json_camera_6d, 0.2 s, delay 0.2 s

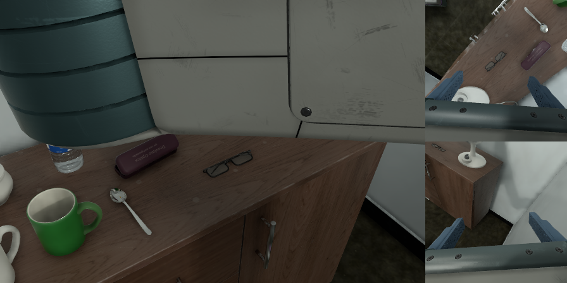R 896 -157 703, -72 6 69, 39 -79 48, 110. L 52 -120 601, -10 70 71, -95 -27 13, 110. Camera 592, 1 -77 -64
{"right": {"position": [0.896, -0.157, 0.703], "rotation": [-0.574, -0.611, -0.545, 0.388, -0.789, 0.476], "gripper": 0.110}, "left": {"position": [0.052, -0.120, 0.601], "rotation": [-0.280, 0.660, -0.697, -0.955, -0.267, 0.131], "gripper": 0.110}}

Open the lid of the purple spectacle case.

{"right": {"position": [0.896, -0.156, 0.704], "rotation": [-0.574, -0.611, -0.546, 0.388, -0.790, 0.475], "gripper": 0.110}, "left": {"position": [-0.053, -0.160, 0.640], "rotation": [-0.383, 0.618, -0.687, -0.880, -0.470, 0.069], "gripper": 0.110}}
